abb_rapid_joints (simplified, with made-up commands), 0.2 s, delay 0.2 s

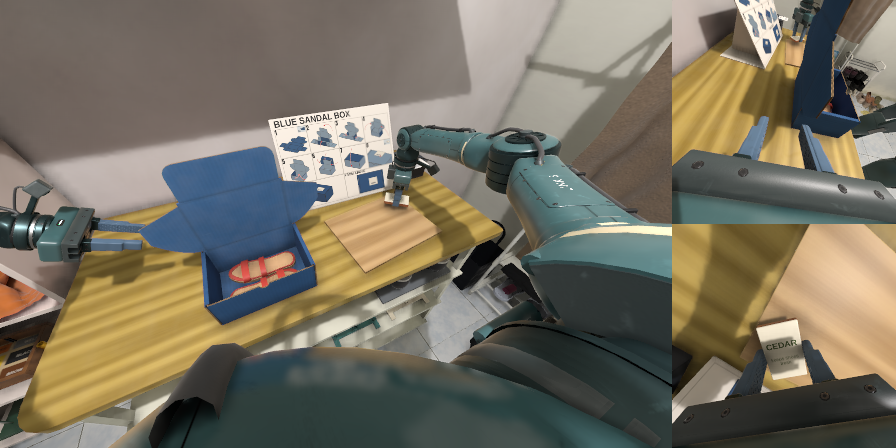R joints 82 47 -101 45 98 -74 -52, 562 -477 46, 1 -1 -100, -77 64 -1, 49. L joints 83 42 -100 49 -23 77 -98, 583 222 158, -1 -86 -50, -100 -1 2, 44. Torso joints 393. Base. Head -25 45. Camera 103 -35 523, 64 -30 -71, -42 -91 0
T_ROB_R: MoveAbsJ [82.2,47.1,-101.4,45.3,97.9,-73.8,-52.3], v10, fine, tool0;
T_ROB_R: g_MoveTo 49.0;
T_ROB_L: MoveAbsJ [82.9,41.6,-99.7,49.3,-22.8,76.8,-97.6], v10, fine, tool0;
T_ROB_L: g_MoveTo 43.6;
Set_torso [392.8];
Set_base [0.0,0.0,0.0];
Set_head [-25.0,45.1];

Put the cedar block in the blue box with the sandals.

T_ROB_R: MoveAbsJ [86.3,48.7,-102.3,48.1,97.9,-77.0,-51.1], v100, fine, tool0;
T_ROB_R: g_MoveTo 41.1;
Set_base [0.0,-0.2,0.0];
